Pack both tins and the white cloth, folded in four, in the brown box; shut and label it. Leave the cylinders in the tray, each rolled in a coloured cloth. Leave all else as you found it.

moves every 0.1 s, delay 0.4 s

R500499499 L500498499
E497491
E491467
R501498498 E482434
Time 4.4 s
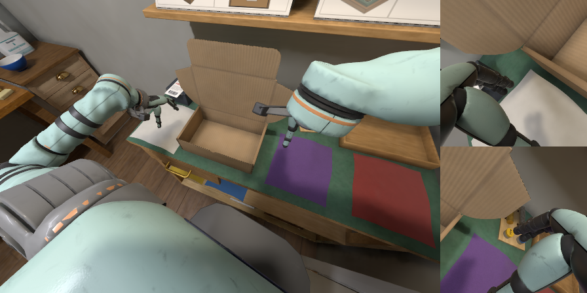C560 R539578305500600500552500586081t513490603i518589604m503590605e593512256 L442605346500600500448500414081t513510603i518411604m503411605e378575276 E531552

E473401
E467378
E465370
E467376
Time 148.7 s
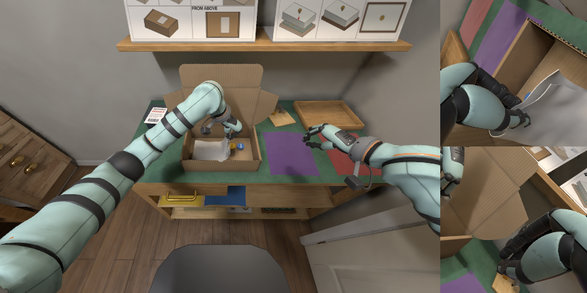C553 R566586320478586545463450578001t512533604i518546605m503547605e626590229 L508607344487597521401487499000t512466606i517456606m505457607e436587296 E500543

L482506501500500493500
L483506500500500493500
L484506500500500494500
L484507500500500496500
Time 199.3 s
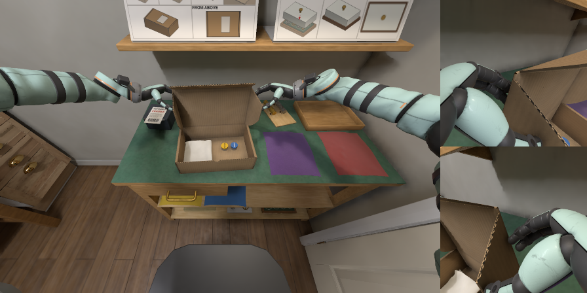C553 R534581363421550465460500592052t511507605i517571605m504571605e606548289 L463581361581550469464500407051t512493604i518429605m503430605e399530289 E500543

Rt502517498i500489499m500495499 L503498498
Rt501510499i501493500m500498500 Lt502497500
Rt500501500i501499500m500501500
Rt500495500i501503500 L500499499t502499500i500502500
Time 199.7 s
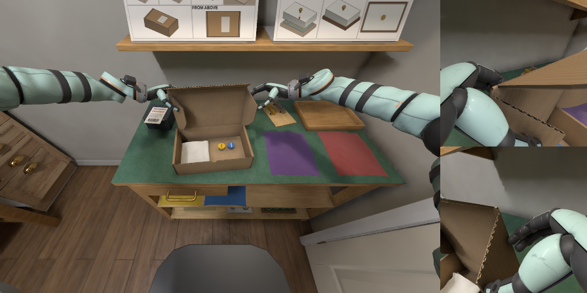C553 R531581362421550466460500592045t512511605i517568605m504569605e605547290 L466582361581550470465500406052t512494605i518429605m503430605e400530290 E500543

Rt500493500i501505500m500500501 Lt501496500i500504500m500502500
Rt500490501i501510501m500503501 Lt501493500i500506500m500503500
Ri501511501 Lt500494500i500505500m500502500
R499499498t500495500i500510500m500503500 Lm500502500
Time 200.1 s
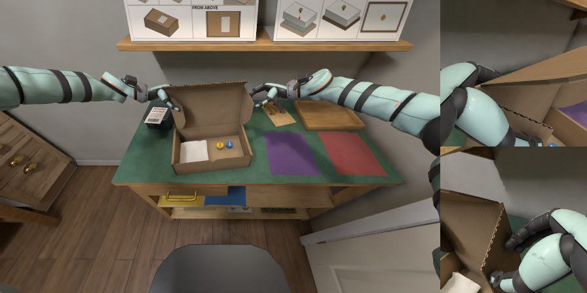C553 R530581362421550466460500592035t513518604i517562605m504568605e605547290 L467581361581550470465500406052t513494605i518429605m503430605e400530290 E500543

Lt500497500i500504500m500502500
Lt500498500i500503500
Li500502500
Ri501500501 Lt501499500
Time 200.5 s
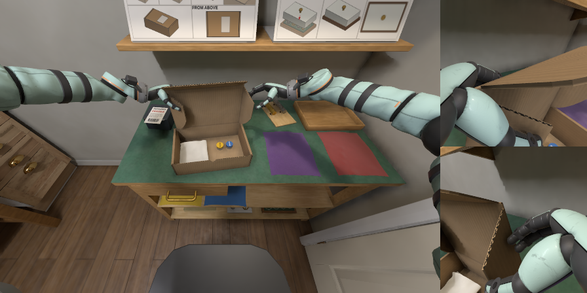C553 R530581362421550466460500592050t513508605i518573605m504570606e605548290 L467582361581550470465500406047t512491605i518432605m503432605e400530290 E500543

Ri501499501 Li500501500
R500498499t500499500m500501500 Lt501499500m500499500
R502498499i501498500 Lt500499500
R504498499t500498500i501499500m500502500
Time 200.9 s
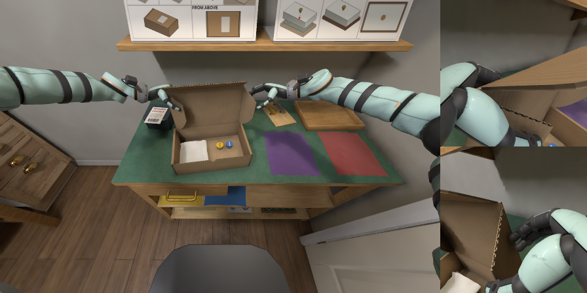C553 R530581362420550466460500592053t513508604i517575605m504571605e605548290 L467582361581550470465500406046t512492605i518433605m503434605e400530290 E500543

R507498500
R508498501t500497500m500502500
R509499502t500498500i499500500m500502500 Li500501500
R509499502t500497500i499501500m500503500 Lt501499500
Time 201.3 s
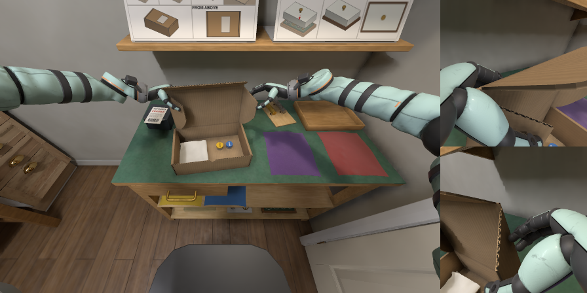C553 R531581363421550466460500592053t513507604i518574606m504572605e605548290 L467582361581550470465500406047t512493605i518433605m503433605e400530290 E500543

R509499501m500502500
R509498501t500497500i500502500m500503500
R509498501
R508499501t500498500i500503500m500502500
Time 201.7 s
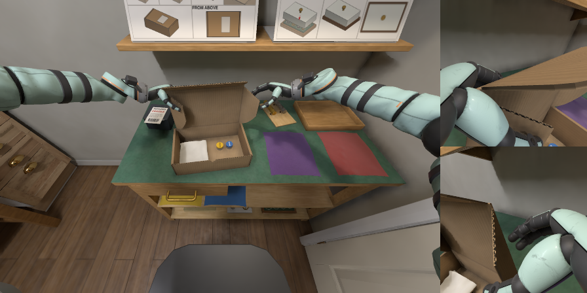C553 R535581364421550465460500592057t513505604i518574606m504574605e605548290 L467582361581550470465500406048t512493605i518433605m503433605e400530290 E500543

R508499501
R507499501t500498500m500501500
R506498501m500501500
R503498500
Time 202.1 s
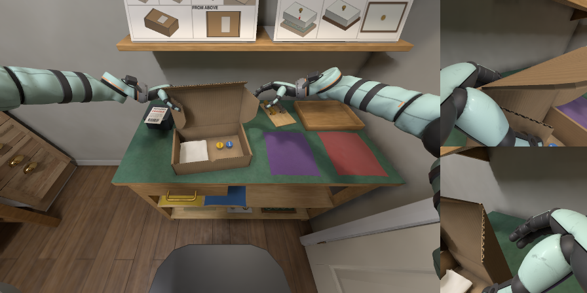C553 R539581365421550465460500592062t513502604i518576606m504577605e606548290 L467582361581550470465500406048t513493605i518433605m503433605e400530290 E500543

hold
R500499498
hold
hold
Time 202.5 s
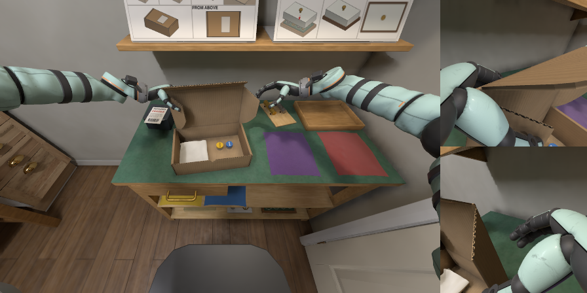C553 R541581366421550465460500592065t513500604i518578606m504578605e605549290 L467582361581550470465500406048t513493605i518433605m503433605e400530290 E500543

R499498501500499500500
R497498504500497500500t500501500m500499500
R494499507500497500500t500505501i500499500
R493498509500496500500t500502500
R493498509500496500500t500503500
R492498508500496500500t500506500i500497500m500498500
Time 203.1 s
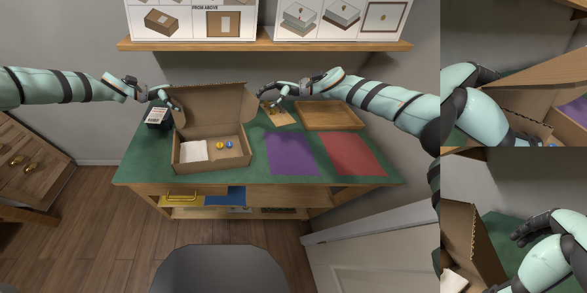C553 R541581367421550464459500591065t513500604i518578606m504578605e603549292 L467581361581550470465500406048t513493605i518433605m503433605e400530290 E500543

R492498508501497500500t500501500i500501500m500499500
R491498507501497500500t500505500i500497500m500497500
R490499504500498500500t500497500i500499500m500499500
R489499502500499500500t500498500i500499500m500499500
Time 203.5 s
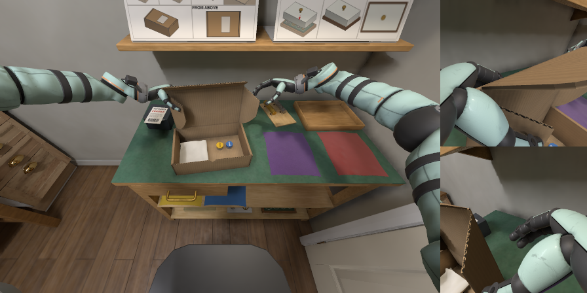C553 R539581371423550459453500588061t513503605i518577606m504577605e593551297 L467582361581550470465500406048t513494605i518433605m503433605e400530290 E500543

R489498501i500499500
R488498499t500500499m500499500
R489498497t500503500
R490498496t500501500m500498500
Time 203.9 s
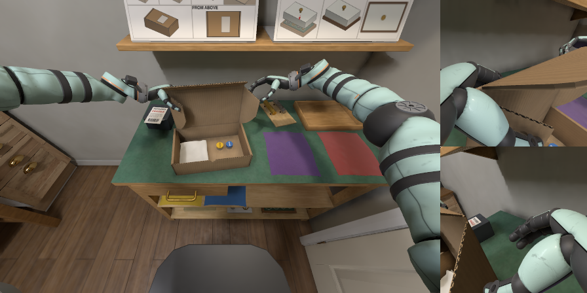C553 R535581374425550456450500586056t513506605i518575606m504575605e584552301 L467582360581550470465500406048t513494605i518433605m503433605e400530290 E500543

R491498493t500503500i500499500
R491498491t500507500i500496500m500497500
R492498490t500501500i500501500m500499500
R492498489t500499500i500499500m500499500
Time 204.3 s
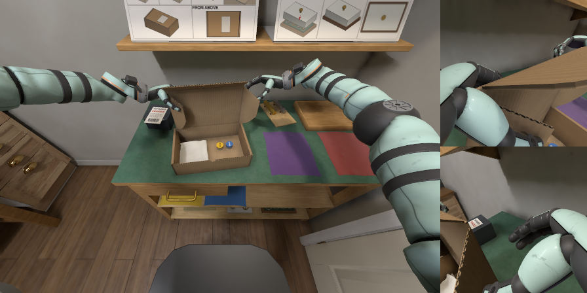C553 R530581375425550456449500586056t513506604i518574606m504574605e582552302 L467582360581550470465500406048t513494605i518432605m503433605e400530290 E500543

R492498489
R490498490i500498500m500499500
R490498491
R490498493t501500500
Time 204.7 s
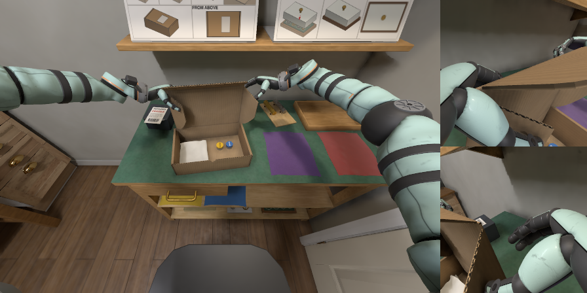C553 R526581372425550456450500586050t512509605i518573606m504572606e587551300 L467582360581550470465500406048t513494605i518433605m503433605e400530290 E500543

R492499495t501504500m500499500 Lt500498500
R495499496t502509500i500497500m500498500
R497498497t502511500i500495500m500497500
Rt501500500i500500499m500500499
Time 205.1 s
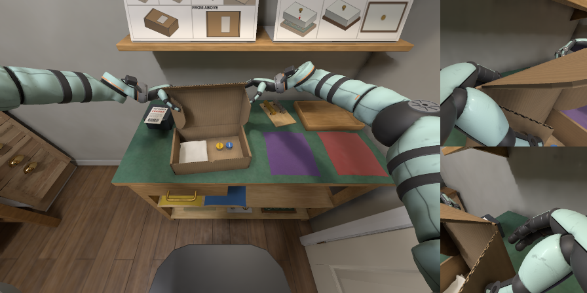C553 R522581369425550456450500586052t511506604i518572606m504571606e590550299 L467582360581550470465500406048t513494605i518433605m503433605e400530290 E500543

Rt502497500i500502500m500501500
Rt502495500
hold
hold
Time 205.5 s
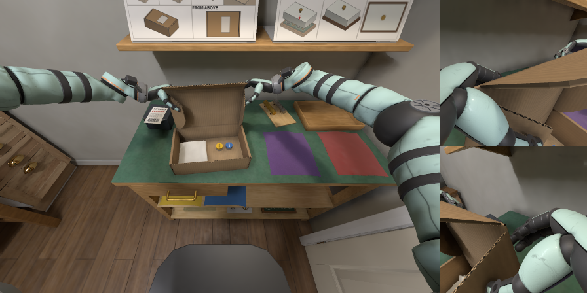C553 R520581368425550456449500586045t512511604i518568606m504569606e590550299 L467581361581550470465500406048t512493605i518433605m503433605e400530290 E500543

hold
Rt503500501
hold
hold
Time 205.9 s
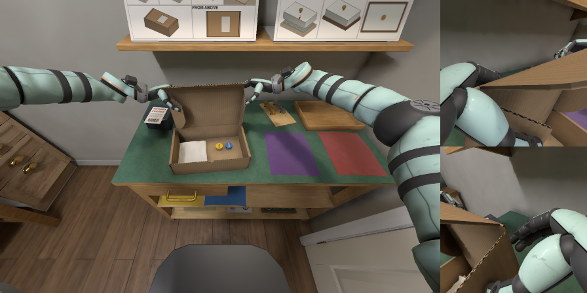C553 R520581368425550456449500586052t511507604i518571606m504571606e590550299 L467582360581550470465500406048t512493605i518433605m503433605e400530290 E500543

Rt503502500
Rt503503500
Rt503500500i500501500m500499500
Rt501500500i500500499
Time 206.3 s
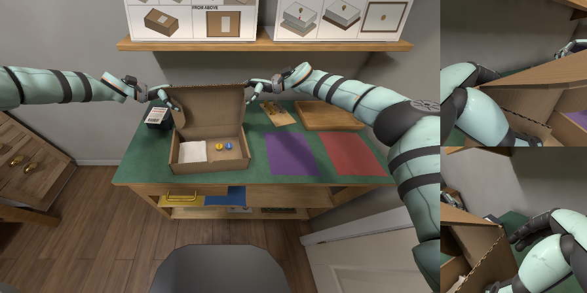C553 R520581368425550456449500586053t512505605i518571606m504571606e590550299 L467581361581550470465500406048t512493604i518433605m503433605e400530290 E500543

R500499497t501506500i500496500m500497500
R500499496
R501498496t501507500i500496500m500497499
R501498496t501508499i500495499m500496499
Rt501509499i500494499m500495499
R500499496501500500500t501510499i500494500m500495500 L501499498501500500500
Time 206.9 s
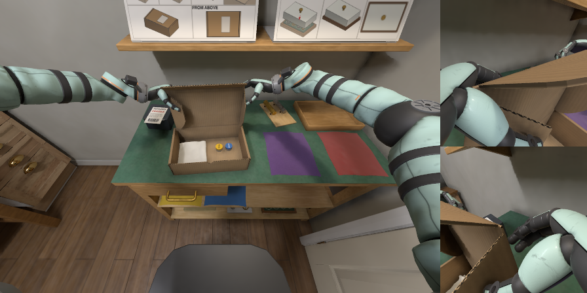C553 R520581368425550456449500586049t512507605i518569605m504569606e590550299 L467582361581550470465500406048t512493604i518433605m503433605e400530290 E500543

R500499495503500500500t502511499i500494500m500496500 L501499496503500500500
R500499494504500500500t501500501i500503501m500502501 L501499493504500500500
R500499493504500500500 L501499493505500500500
R500499492505500501500t501497500i500505500 L501499492505500501500
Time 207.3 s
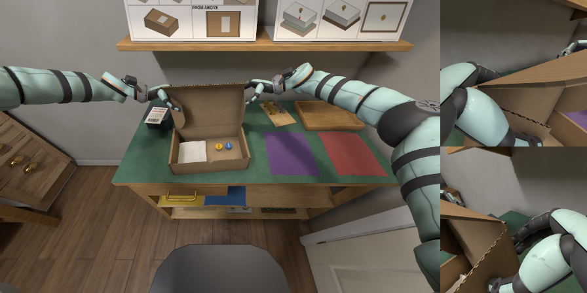C553 R520581367425550457449499586037t512513604i518563605m504564605e592550298 L467582360581550470465500406048t512493604i518433605m503433605e400530290 E500543

R501499491506500501500i500502500 L501499492506500501500
R500500491506500501500t502499500 L501500492507500500500
R500500490506500501500 L501501491507500500500
R500500490507500501500 L501501490507500500500
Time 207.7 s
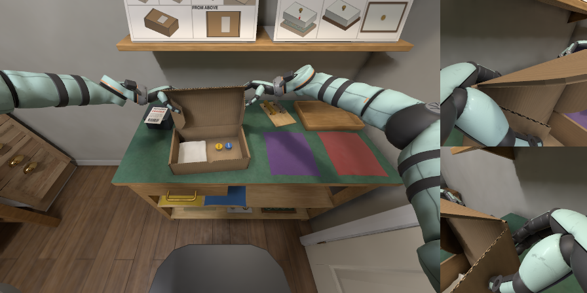C553 R521582365425553460449493586039t512513605i518565606m504565605e596550296 L467582358581553474465506406048t512493605i518433605m503433605e397530287 E500543

R500501490508500501500 L501501490507500500500
R500502489508500501500 L501502489508501501500
R501502488508500501500 L501503489509500501500
R500502488509500501500 L502503489509500501500
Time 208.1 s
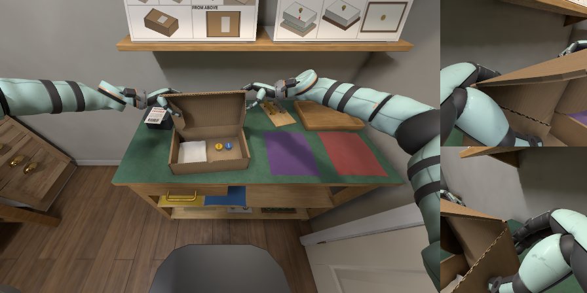C553 R521582361424555465450484585041t512512604i518566606m504566606e601552293 L467583355581556480466516408048t513493605i518433605m503433605e392532284 E500543

R500503489510500501500t501501500 L501503489509500501500
R500503488510500501500 L501504488509500500500
R501504488509500501500 L501505488509500500500
R501504489509500501500 L502505489510501501500
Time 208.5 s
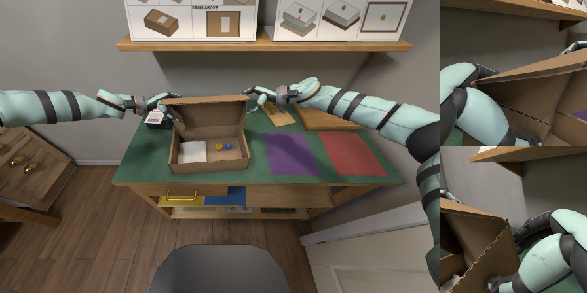C553 R521584357424559473450472582041t513512605i518566606m504566606e606554290 L468584351580559487465528410048t513493605i518432605m503433605e388536281 E500543

R500504489510500501500 L501506489510500501500
R500505489510500501500 L501507489510500501500
R500506489510500501500 L502507489510500500500
R500507490510500501500t500501500 L502507490510500500500
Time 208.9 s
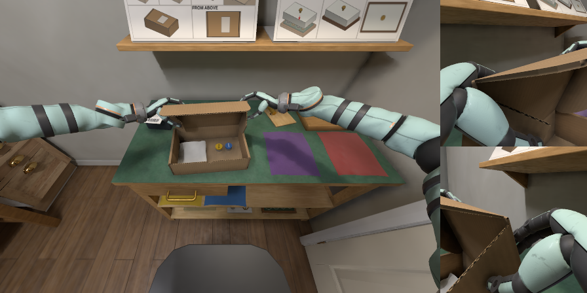C553 R522586353423561482450460577040t513513604i518566606m504566606e610559286 L468587347579561496464540415049t513493605i518432605m503433605e383543277 E500543

R500507490510500502500 L502508490510500501500
R500507490510500502500 L502508491510501501500
R500507491509500501500 L502508492510501500500
R500507492509499501500 L502509492509500500500
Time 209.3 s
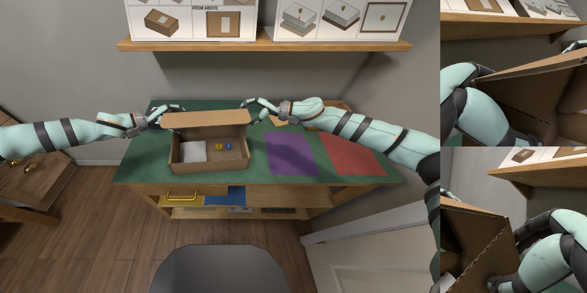C553 R522589349422563492451448570040t514513605i518566606m504566606e613565281 L468590343578562506464552422049t513493605i518431605m503433605e379552272 E500543

R500507492509499501500t499502500 L501509492509500501500
R500507493509500501500 L501508493509500501500
R500507494508500501500 L501508494508500500500
R500507494507500501500 L501508495508500500500
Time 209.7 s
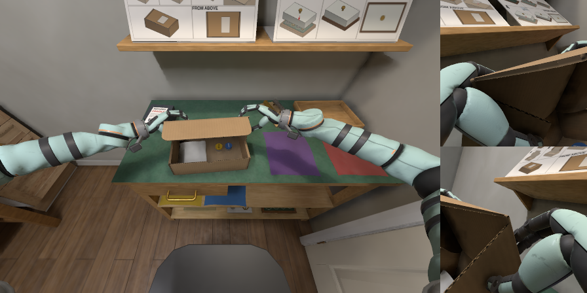C553 R522592346421562500451438561040t513513604i518566606m504566606e615572277 L469594340577562514463562431049t513493605i518431605m503433605e377562268 E500543

R499506494507500501500 L501508495508500500500
R499505495507500501500 L501507495507500500500
R500505496506500501500 L501507496506500500500
R500505496506500501500 L501506497505500501500
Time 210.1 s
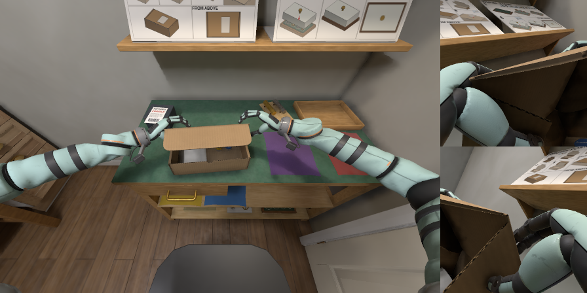C553 R523596344421561508452430553040t513513605i518566606m504566606e615579273 L469597338576561522462570440049t513493605i518431605m503433605e377570265 E500543

R499505496506500501500 L501506497505500501500
R499504497505500501500 L501505497505500500500
R499503498504500501500 L501504498504500500500
R499502498 L501503499503500500500
